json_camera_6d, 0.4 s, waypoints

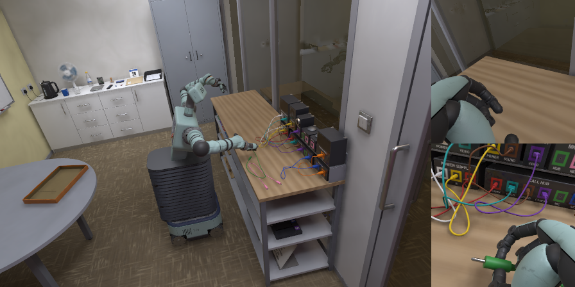R 245 45 1823, 13 41 90, 99 -10 -9, 1, tips 14 29 89, 20 46 91, 6 38 53. L 88 -441 2318, 60 76 24, -32 50 -80, 19, tips 14 -17 90, 14 -61 92, 5 -36 62. Base. Camera 1013, -13 -86 -49
{"right": {"position": [0.245, 0.045, 1.823], "rotation": [-0.055, -0.905, 0.423, 0.990, -0.103, -0.092], "gripper": 0.001, "thumb": [0.014, 0.029, 0.089], "index": [0.020, 0.046, 0.091], "middle": [0.006, 0.038, 0.053]}, "left": {"position": [0.088, -0.441, 2.318], "rotation": [0.733, -0.405, -0.547, -0.321, 0.503, -0.803], "gripper": 0.019, "thumb": [0.014, -0.017, 0.090], "index": [0.014, -0.061, 0.092], "middle": [0.005, -0.036, 0.062]}, "base": [0.000, 0.000, 0.000]}

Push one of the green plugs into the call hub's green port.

{"right": {"position": [0.245, 0.043, 1.822], "rotation": [-0.055, -0.905, 0.422, 0.991, -0.103, -0.091], "gripper": 0.000, "thumb": [0.017, 0.038, 0.086], "index": [0.017, 0.037, 0.085], "middle": [0.006, 0.038, 0.053]}, "left": {"position": [0.088, -0.441, 2.318], "rotation": [0.734, -0.404, -0.546, -0.321, 0.503, -0.803], "gripper": 0.019, "thumb": [0.014, -0.017, 0.090], "index": [0.014, -0.062, 0.092], "middle": [0.005, -0.036, 0.062]}, "base": [0.000, 0.000, 0.000]}
